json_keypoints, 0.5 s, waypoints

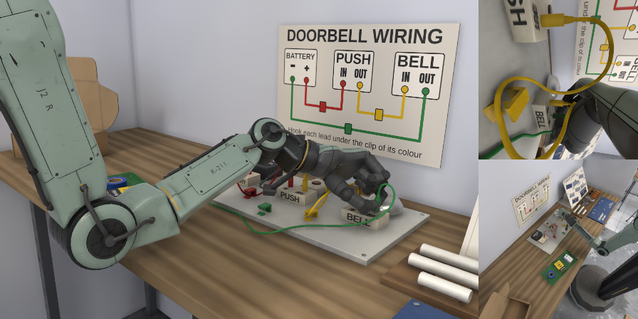R 642 -233 51, 9 -81 -58, 99 -1 16, 0, tips 20 44 128, 25 67 130, 8 53 80, -14 49 71. Camera -110 -547 377, 71 65 -29, 67 -74 0
{"arm": {"points": [631.0, -135.3, 120.4, 631.8, -232.5, 49.3, 651.6, -232.6, 52.5], "thumb": [19.5, 43.9, 127.9], "index": [25.3, 66.9, 129.8], "middle": [8.1, 52.8, 79.6], "ring": [-13.6, 49.4, 71.5]}}

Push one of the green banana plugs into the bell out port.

{"arm": {"points": [629.5, -137.3, 106.4, 629.3, -234.5, 35.3, 649.1, -234.6, 38.3], "thumb": [25.2, 64.9, 115.5], "index": [28.6, 47.1, 117.2], "middle": [8.1, 53.8, 76.0], "ring": [-13.7, 50.4, 68.5]}}
